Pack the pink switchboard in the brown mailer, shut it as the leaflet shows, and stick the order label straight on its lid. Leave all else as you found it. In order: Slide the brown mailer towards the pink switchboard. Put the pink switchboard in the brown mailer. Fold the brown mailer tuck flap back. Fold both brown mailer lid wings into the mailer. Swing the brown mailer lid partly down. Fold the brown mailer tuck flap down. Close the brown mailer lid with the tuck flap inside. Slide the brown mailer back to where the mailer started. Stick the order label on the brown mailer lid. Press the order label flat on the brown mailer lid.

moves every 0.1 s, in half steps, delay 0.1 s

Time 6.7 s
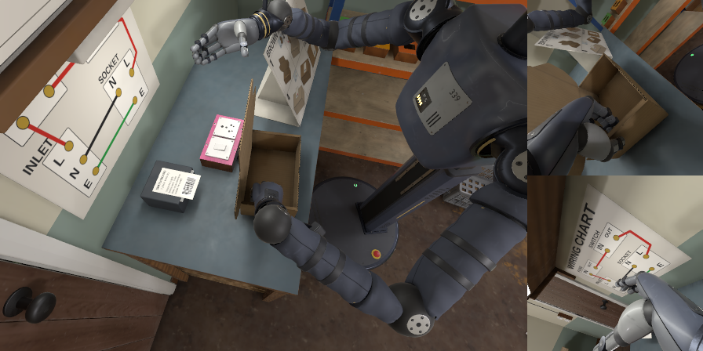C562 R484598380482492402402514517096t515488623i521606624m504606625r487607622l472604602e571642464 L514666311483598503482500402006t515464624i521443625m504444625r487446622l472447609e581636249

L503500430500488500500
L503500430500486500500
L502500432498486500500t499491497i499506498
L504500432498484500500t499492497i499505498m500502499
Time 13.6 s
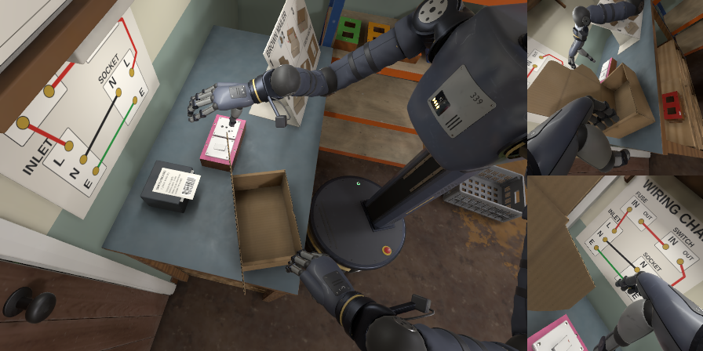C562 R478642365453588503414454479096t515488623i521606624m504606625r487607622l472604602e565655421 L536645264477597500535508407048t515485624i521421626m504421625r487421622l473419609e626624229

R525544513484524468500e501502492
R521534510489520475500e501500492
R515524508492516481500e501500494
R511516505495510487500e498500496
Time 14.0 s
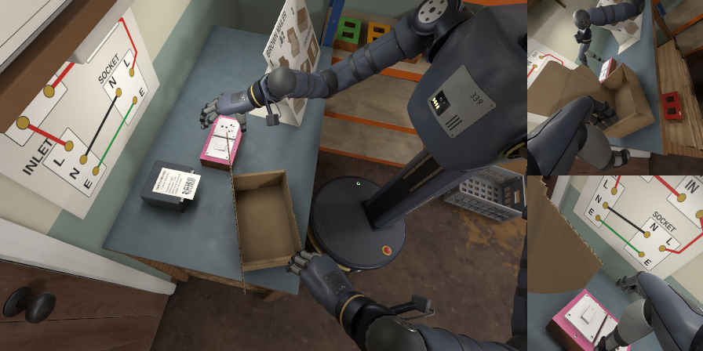C562 R484653368476597498403476501096t515488623i521606624m504606625r487607622l472604602e565655419 L536645264477597500535508407048t515485624i521421626m504421625r487421622l473419609e626624229

R506508503499504494500
hold
hold
R500498500500500500500
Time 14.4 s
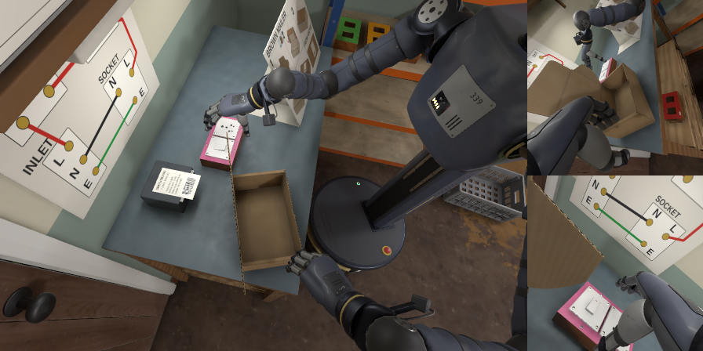C562 R486655369482598497402482506096t515488623i521606624m504606625r487607622l472604602e565655419 L536645264477597500535508407048t515485624i521421626m504421625r487421622l473419609e626624229

hold
R502500500
R502498500
hold
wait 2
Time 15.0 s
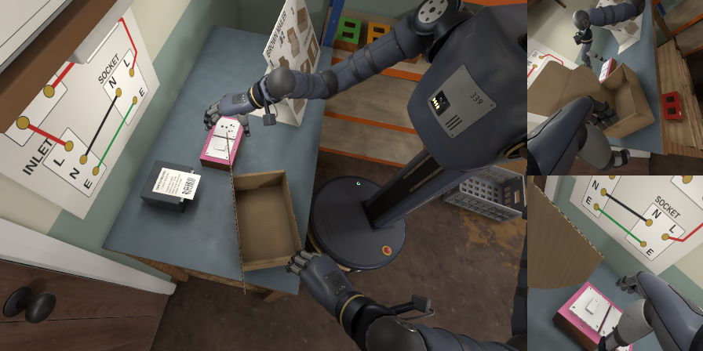C562 R486655368482598496402482506096t515488623i521606624m504606625r487607622l472604602e565655419 L536645264477597500535508407048t515485624i521421626m504421625r487421622l473419609e626624229

Rt499492497i501508497m500510499r499509497l497506496
hold
Ri501508496l498505496
Ri501507496m500502499l499504497
Ri501507496l499503498
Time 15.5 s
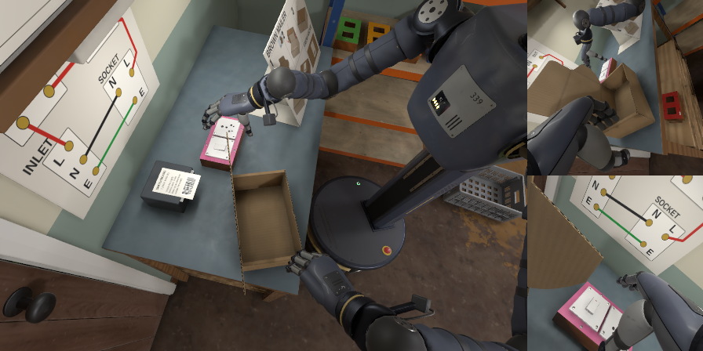C562 R486655368482598496402482506096t514481620i522612622m504616624r487615619l470609600e565655419 L536645264477597500535508407048t515485624i521421626m504421625r487421622l473419609e626624229

hold
Ri500506497
Ri500506497
hold
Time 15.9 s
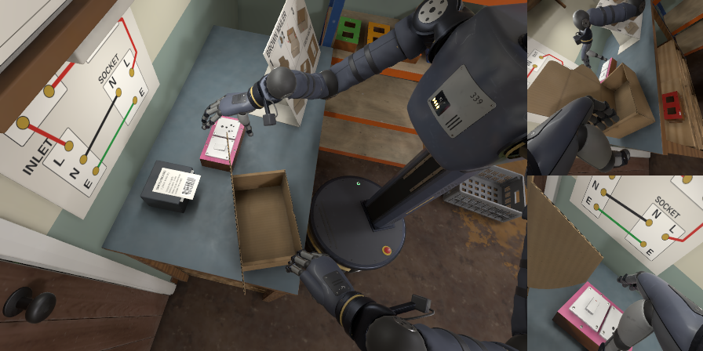C562 R486655368482598496402482506096t514480620i522616620m504616624r487616619l469611598e565655419 L536645264477597500535508407048t515485624i521421626m504421625r487421622l473419609e626624229

hold
R479518506503506490500
R460536512508510485500
R469552508507508489500
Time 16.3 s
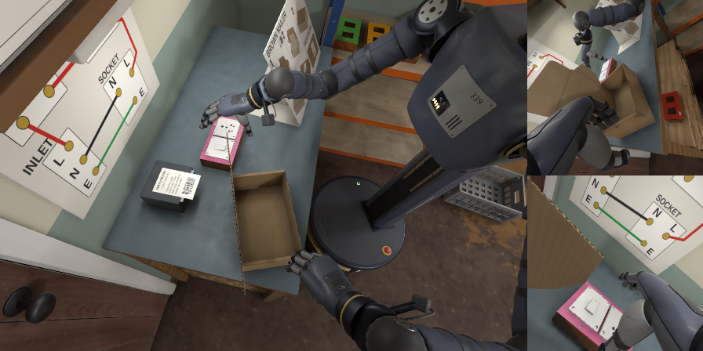C562 R484656369484599498401485508096t514480620i523620617m504616624r487616619l469611597e564654418 L536645264477597500535508407048t515485624i521421626m504421625r487421622l473419609e626624229

R490560503
R502558500500500500500
R502550500
R502546500
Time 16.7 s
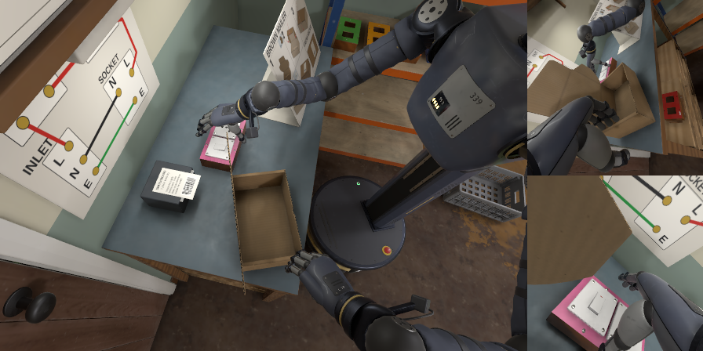C562 R480668370490599501401490511096t514480620i523620617m504616624r487616619l469611597e565655416 L536645264477597500535508407048t515485624i521421626m504421625r487421622l473419609e626624229

R500542500
R500526500
hold
hold
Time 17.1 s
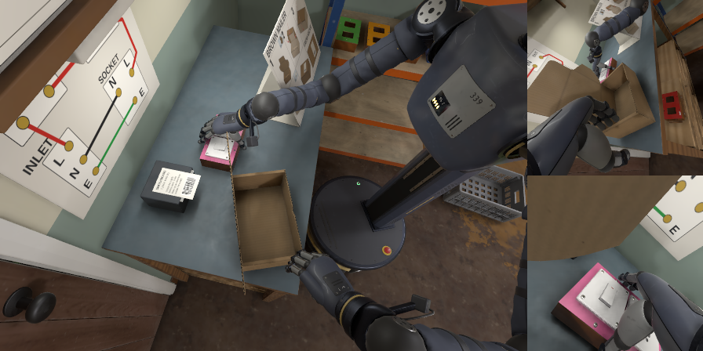C562 R480677370490599501401489510096t514480620i523620617m504616624r487616619l469611597e568658417 L536645264477597500535508407048t515485624i521421626m504421625r487421622l473419609e626624229

Rt501505503i499493504m500490502r501493502l502497502
Rt503516504i499490505m500484503r501487504l503493505
Rt503521505m500484503r500485504l503494504
Rt504525503i500494502m500484501r500484503
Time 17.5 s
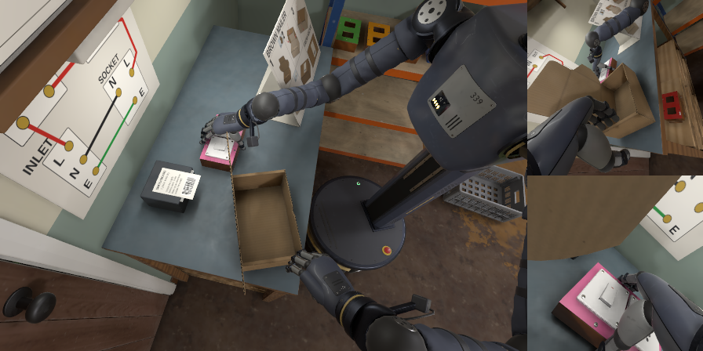C562 R481676370489599501401489511096t515485622i522615620m504607626r487608621l470608600e568658417 L536645264477597500535508407048t515485624i521421626m504421625r487421622l473419609e626624229

Rt502526502i500492504m500484501r500485502
Rt500524502i500494503r500484502
Rt498524502i500494503r499484502
Rt497525502m500487501
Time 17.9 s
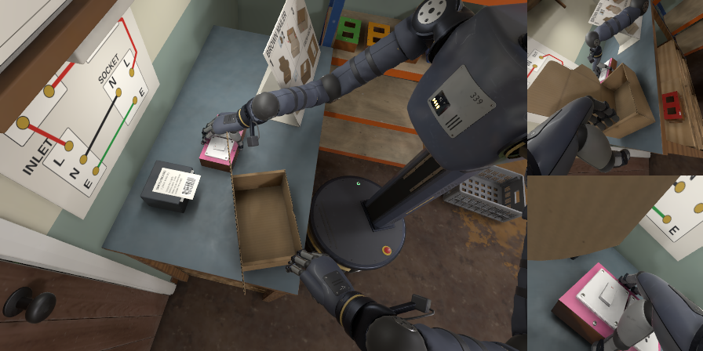C562 R481676370489599501401489510096t519491623i521612622m503602627r487600623l472605602e568658417 L536645264477597500535508407048t515485624i521421626m504421625r487421622l473419609e626624229

Ri500492503r500484501
hold
hold
R500488502
R500472502
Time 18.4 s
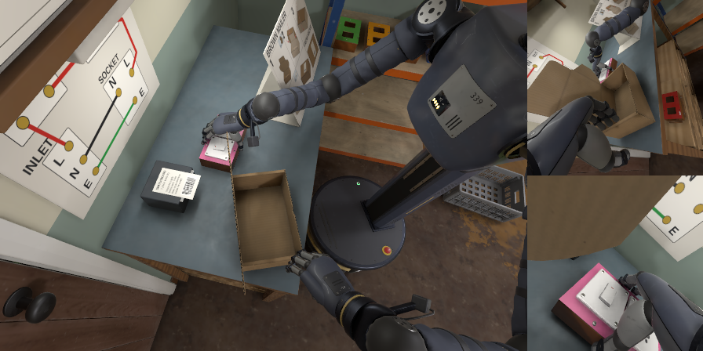C562 R481676370489599501401489510096t519491623i521611622m503602627r486599623l472605602e568658417 L536645264477597500535508407048t515485624i521421626m504421625r487421622l473419609e626624229

R500450504
R501432506
R503426508e473476503
R503432508i502498501e475476503
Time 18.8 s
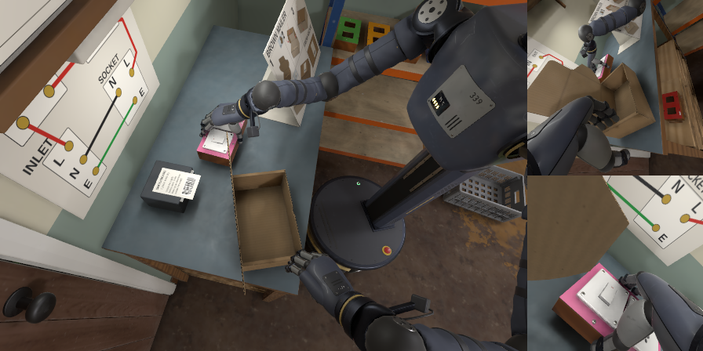C562 R481665371489599501401489511096t520492623i521612622m502603627r485599623l472605602e566656417 L536645264477597500535508407048t515485624i521421626m504421625r487421622l473419609e626624229

R501460506i503494502e486484500
R500486502t494523501m502485501r501482501e494494499
Rt494522501i503493503
Rt493521501
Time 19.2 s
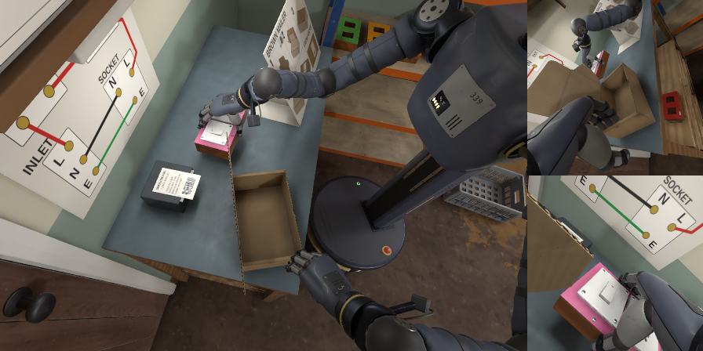C562 R481659372490599501401489511096t521493624i522612621m502604627r485601623l472605602e562652417 L536645264477597500535508407048t515485624i521421626m504421625r487421622l473419609e626624229

R506496501t494522501i502494503 L500496500502498500500
R538492504500492500500 L492484499506486505500
R572488506500484500500 L486470498511474511500
R588478504500478500500 L484462500513468514500
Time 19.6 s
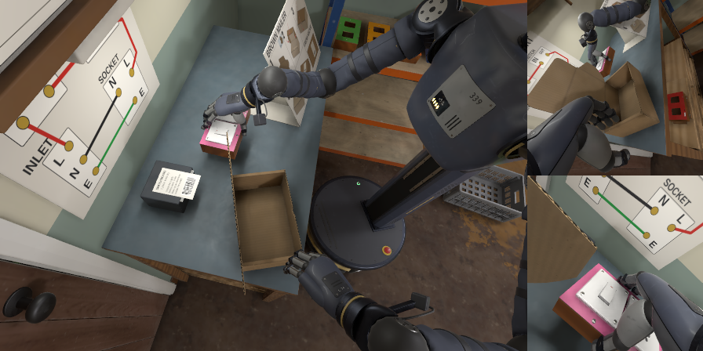C562 R486658373490599501401490507096t520493624i523613621m502603627r485600623l472605602e564654419 L534643264475597501541512410048t515485624i521421626m504421625r487421622l473419609e626624228

R589466498500474500500 L484460500513468512500
R580454485500470500500i498496502 L482462500515468512500
R572452468500466498500i497492503 L480464498515468514500
R557460438500472498500i496488505 L480464500513468514500
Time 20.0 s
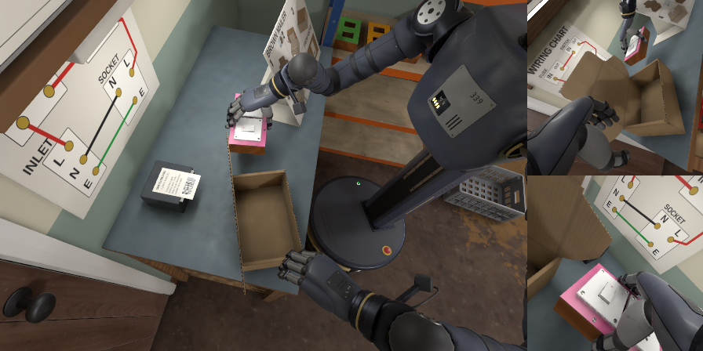C562 R504650371489599498402489486096t521494624i522615620m502604627r484601623l472605602e569658425 L530634264465594504560525424048t515485624i521421626m504421625r487421622l473419609e630623227

R542474412500482500500i497486506 L480462500513468512500
R528486397500488500500i499485506e472480448 L480464500515468512500
R518494393500492500500t493521501i501485506e458462463 L480464498515466514500
R514498395500494500500e451452468 L482464500513466514500
